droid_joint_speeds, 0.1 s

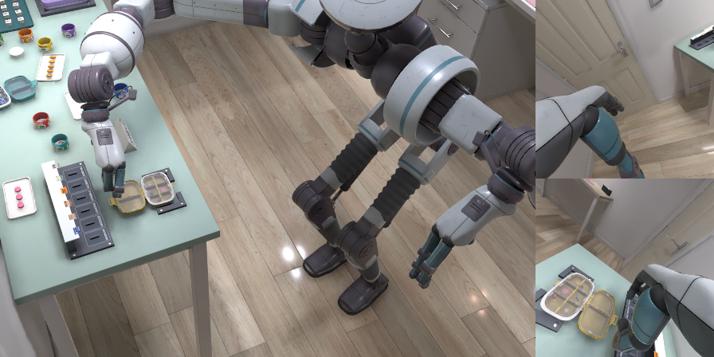R joints 120 58 -83 102 104 -54 -37, 773 -196 873, 15 2 -99, 28 96 6, 27, tips 24 25 134, 24 92 137, 8 54 93. L joints -10 71 92 132 94 -98 24, 420 511 1088, 0 0 -100, -100 0 0, 119, tips 21 14 152, 30 -130 154, 6 -130 154. Torso joints 286. Base. Camera 1146 823 2066, -44 -50 -74, -79 62 4

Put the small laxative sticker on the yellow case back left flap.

[-0.03, -0.05, 0.04, -0.18, 0.07, -0.05, -0.15, 0.87, 0.005, 0.036, 0.002, 0.011, -0.027, 0.002, 0.000, 0.000, 0.000, 0.00, 0.00, 0.00, 0.00, 0.00, 0.00, 0.00, 0.00, 0.000, 0.000, 0.000, 0.000, 0.000, 0.000, 0.000, 0.000, 0.000, 0.000, 0.000, 0.000, 0.00]
